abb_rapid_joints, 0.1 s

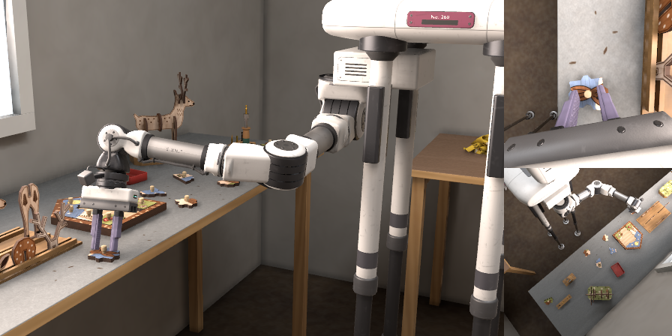R joints -94 82 82 82 120 96 -88, 577 551 876, -8 35 -93, 97 22 0, 29. Torso joints 607. Base. Camera -262 1586 1385, 42 -87 -25, -90 -43 1
MoveAbsJ [-93.6,82.4,81.6,81.9,120.2,96.5,-87.6], vmax, fine, tool0;
g_MoveTo 29.3;
Set_torso [606.9];
Set_base [0.0,0.0,0.0];

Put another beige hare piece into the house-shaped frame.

g_MoveTo 0.1;
Set_base [0.0,0.2,0.0];
